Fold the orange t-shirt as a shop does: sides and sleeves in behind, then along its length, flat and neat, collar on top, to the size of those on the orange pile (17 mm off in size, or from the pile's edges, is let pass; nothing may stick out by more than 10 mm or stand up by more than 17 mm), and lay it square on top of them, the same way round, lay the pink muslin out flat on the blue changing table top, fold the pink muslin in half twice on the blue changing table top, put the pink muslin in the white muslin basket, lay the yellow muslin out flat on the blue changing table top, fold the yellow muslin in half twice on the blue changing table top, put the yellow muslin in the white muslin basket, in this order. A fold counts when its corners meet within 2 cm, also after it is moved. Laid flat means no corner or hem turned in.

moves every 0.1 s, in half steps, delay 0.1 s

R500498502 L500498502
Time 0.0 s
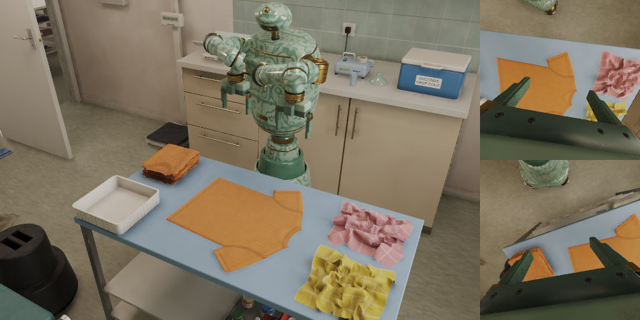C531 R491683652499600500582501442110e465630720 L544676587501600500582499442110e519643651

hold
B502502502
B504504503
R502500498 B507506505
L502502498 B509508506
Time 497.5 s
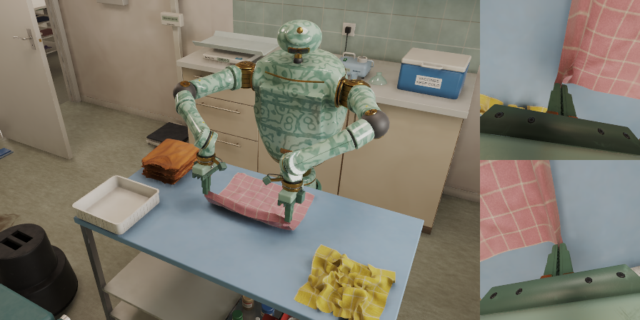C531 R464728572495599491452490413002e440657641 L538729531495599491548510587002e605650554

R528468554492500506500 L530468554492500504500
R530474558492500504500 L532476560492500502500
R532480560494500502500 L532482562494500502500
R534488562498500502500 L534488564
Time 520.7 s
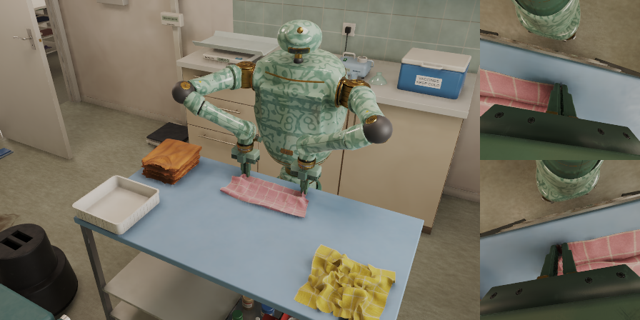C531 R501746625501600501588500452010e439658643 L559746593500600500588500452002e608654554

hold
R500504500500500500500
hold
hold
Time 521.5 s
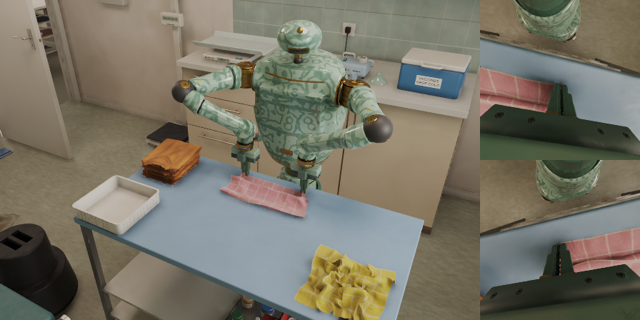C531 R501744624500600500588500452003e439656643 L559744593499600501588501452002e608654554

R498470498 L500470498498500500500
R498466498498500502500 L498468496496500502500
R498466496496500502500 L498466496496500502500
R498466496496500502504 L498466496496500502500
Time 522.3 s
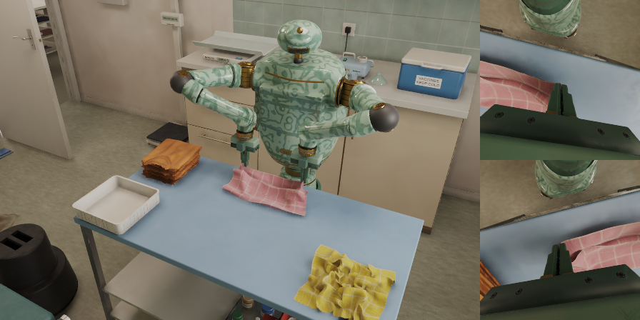C531 R500731623498600496588499452002e438647646 L558731591497600497588501452002e612644555

R500488498 L500488498498500500500
hold
hold
hold
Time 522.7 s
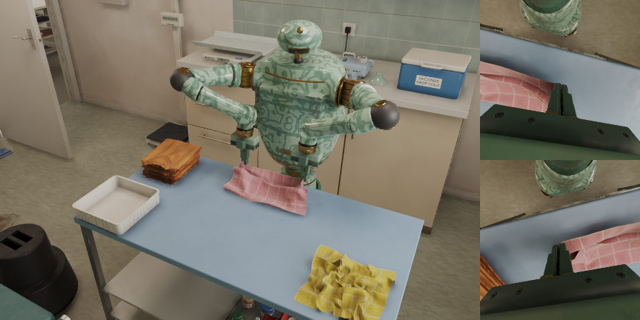C531 R500729622498600495588500452002e438645646 L558729591497600496588501452002e612642555

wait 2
R498486498498500502490 L500486498498500500500
R496472496496500502500 L498472496496500502500
R496462494496500502500 L496462494494500502500
R496456494494500504504 L496458492494500502500
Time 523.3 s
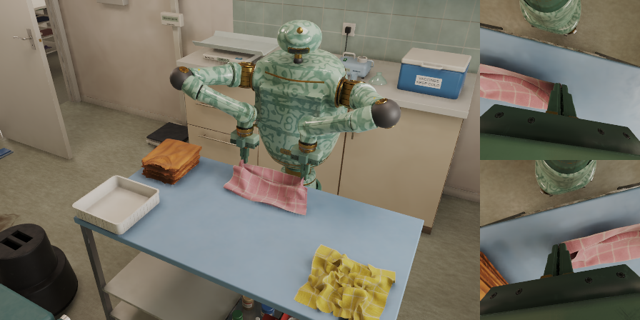C531 R499727622497600494588499452002e438643647 L558727590496600494587501452002e613640556

R496452492494500504500 L496452492494500504500
R496450492494500504500 L496448492494498504500
R494444492492500506500 L494444490492500504500
R494440492492500506500 L494442488492500502500
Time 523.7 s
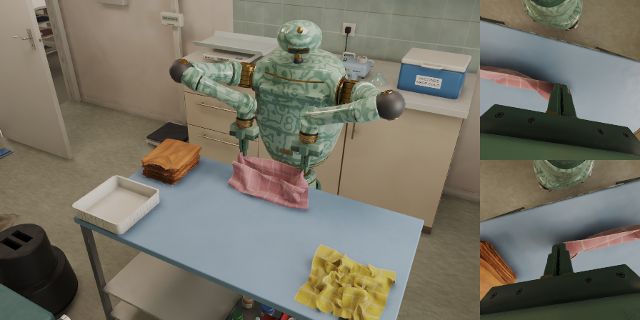C531 R498717620495599490588500452002e438636650 L557716588494599490588501452002e616634558

R494436490492500504500 L494436488492500504500
R494434490492500504500 L494432488492498504500
R494432492490500506500 L496432492490500504500
R494430490490500506500 L498432492490500504500
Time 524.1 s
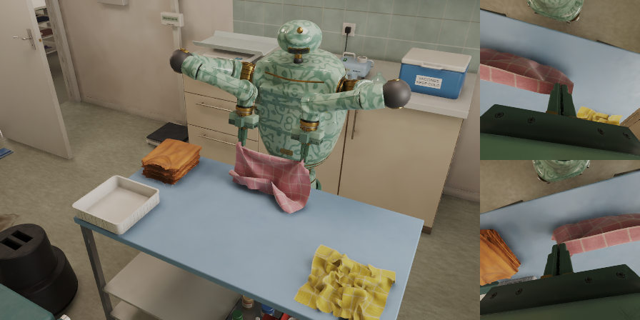C531 R497701618491598482588500452002e438625656 L555701585491598483588500452002e621624563

R494428490490500506500 L498430492490500506500
R496428490490500506500 L496428492490500506500
R496430492490500506500 L496428492488500506500
R494430494490500506500 L496428492488500506500
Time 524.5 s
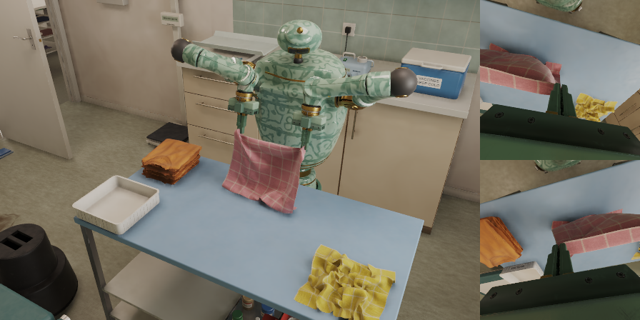C531 R496688616487596476588500452002e439619661 L555688584487596477588500452002e625618566

R496430494490500506500 L496432494490500506500e518466530
R496432492490500506500 L496434494490500504500
R496434494490500506500 L496434494490500504500
R496438496492500506500 L496438494492500504500
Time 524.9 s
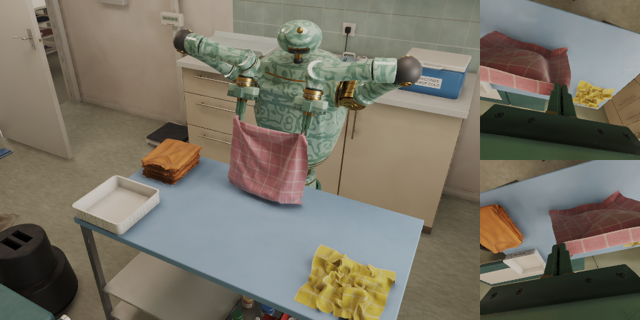C531 R495673614483594469588500452002e441612667 L554673582483594469588500452002e629611572

R498440494492500506500 L496440494492500506500
R498446494492500504500 L498446496492500504500e508490512
R498452496492500504500 L498450496492500504500e504496504
R498456498492500504500 L498456496492500504500e502496504
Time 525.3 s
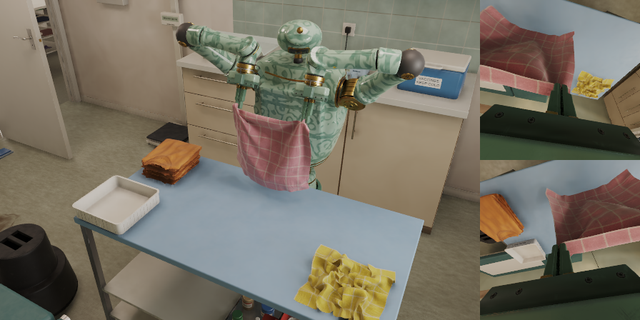C531 R494661613480591463588500452002e444607672 L553661581480591463588500452002e632608576

R498460498494500504500 L498462498494500502500e502498502
R500466498496500504500 L500468498496500502500e498502498
R500478498 L500480498e498504496
L500492500
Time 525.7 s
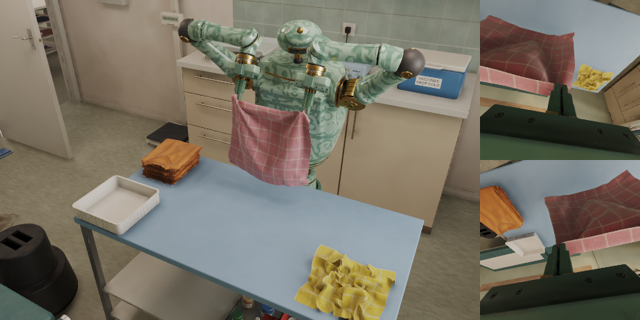C531 R494652612478589459588500452002e446604675 L553652580478589460588500452002e632608576

L500498502498500500500
hold
L500500500
hold
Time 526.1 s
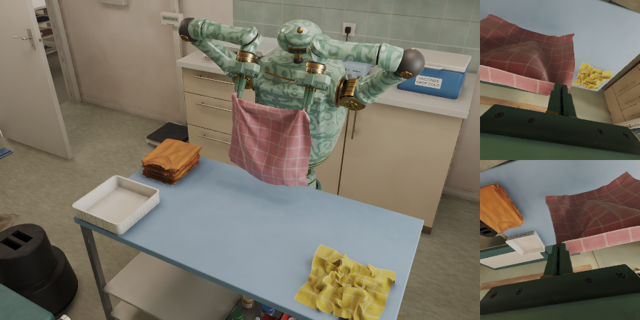C531 R493651612477588459588501452002e446604675 L553651580478588459588500452002e632608576

hold
L500500500
hold
hold
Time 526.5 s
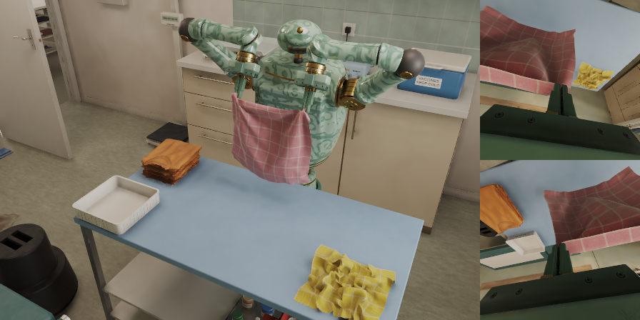C531 R494651612477588459588501452002e446604675 L552651580478588459588500452002e632608576

L500500500
hold
hold
hold
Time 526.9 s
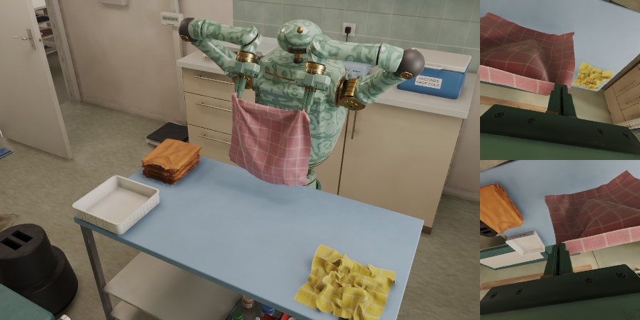C531 R494651612477588459588501452002e446604675 L552651580478588459588500452002e632608576

hold
hold
hold
hold
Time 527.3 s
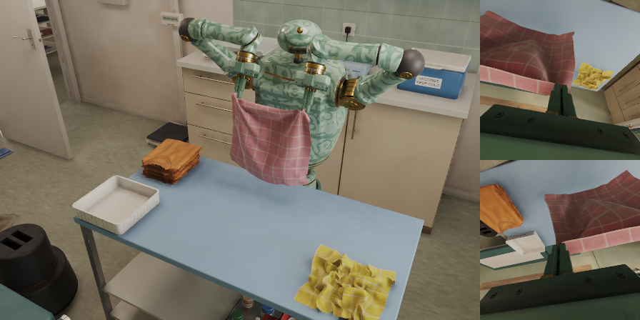C531 R494651612477588459588501452002e446604675 L552651580478588459588500452002e632608576

hold
hold
hold
hold
hold
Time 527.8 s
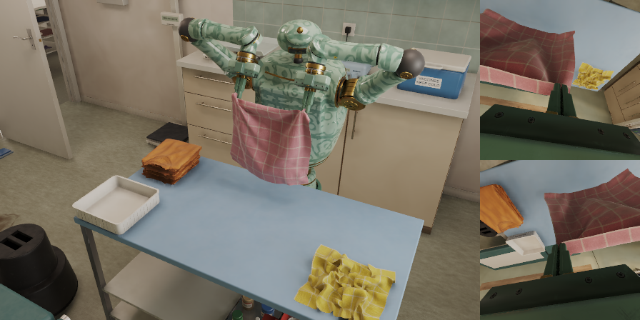C531 R494651612477588459588501452002e446604675 L552651580478588459588500452002e632608576

hold
hold
hold
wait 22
R454460416498502498500 L454458418
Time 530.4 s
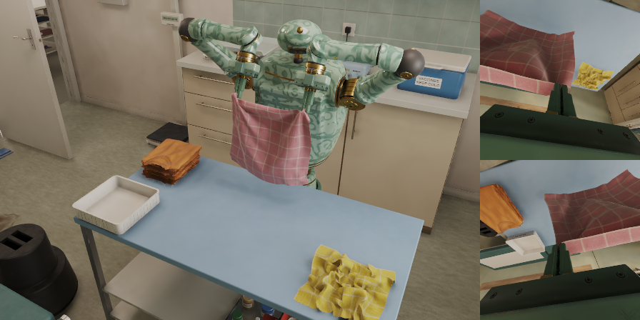C531 R494651612477588459588501452002e446604675 L552651580478588459588500452002e632608576

R420434360 L424432362500500502500
R470486456 L478484456
R546542584 L548542584498500502500
R522502540e500496516 L524504538
